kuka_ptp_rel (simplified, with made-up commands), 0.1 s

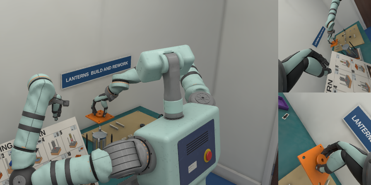R joints 115 68 -107 108 -124 52 -128, 574 -175 152, 1 0 -100, 98 20 1, 31, tips 13 17 105, 20 60 105, 5 61 105. L joints 60 52 8 123 139 -132 59, 426 199 324, 10 -14 -99, -58 80 -17, 9, tips 13 -29 105, 18 -50 105, 4 -50 106. Torso joints 202. Base. Camera -573 1013 957, 57 -73 -39, -78 -63 5

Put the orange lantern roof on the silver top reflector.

R: PTP_REL {A1 1.90, A2 -0.75, A3 0.79, A4 2.57, A5 -0.66, A6 2.88, A7 2.12}
R: GRIP(16.1)
L: PTP_REL {A1 -0.11, A2 -0.09, A3 0.01, A4 0.02, A5 -0.08, A6 -0.02, A7 -0.05}
L: GRIP(8.4)
